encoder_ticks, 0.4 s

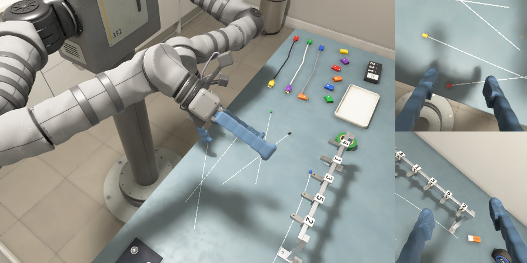R joints 91 57 -85 125 58 -78 -131, 635 -196 287, 88 14 -46, 42 -67 61, 84. L joints 70 8 -83 114 98 -134 -22, 446 -63 71, 42 1 -91, 18 -98 8, 70. Camera 718 -556 750, -34 53 -78, 84 55 0
3081,2691,1086,3474,2713,1162,561,84,2840,2141,1101,3344,3159,519,1799,70

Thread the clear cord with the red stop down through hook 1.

3081,2691,1086,3474,2713,1162,562,47,2888,2088,1000,3335,3233,513,2060,13
